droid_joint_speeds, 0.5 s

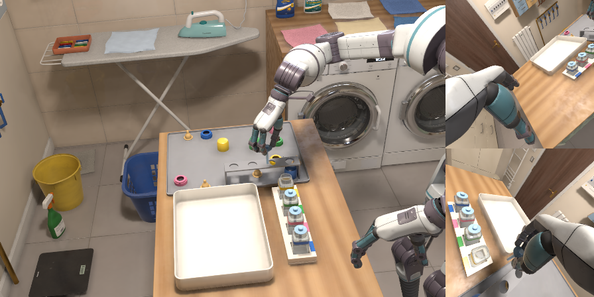R joints 32 66 -22 126 54 -71 25, 573 -328 207, 3 -5 -100, 95 31 1, 32, tips 23 32 154, 34 83 154, 9 84 155. L joints 59 72 -34 118 81 -73 9, 599 353 352, 0 0 -100, -87 50 0, 119, tips 21 14 152, 30 -130 154, 6 -130 154. Torso joints 552. Base. Camera 1194 942 1268, -27 -75 -60, -92 38 -6

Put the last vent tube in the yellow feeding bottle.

[0.04, -0.17, -0.14, 0.22, -0.20, -0.16, 0.15, 0.86, -0.003, 0.000, 0.000, 0.000, 0.000, 0.000, 0.000, 0.000, 0.000, 0.00, 0.00, 0.00, 0.00, 0.00, 0.00, 0.00, 0.00, 0.000, 0.000, 0.000, 0.000, 0.000, 0.000, 0.000, 0.000, 0.000, 0.000, 0.000, 0.000, 0.000]
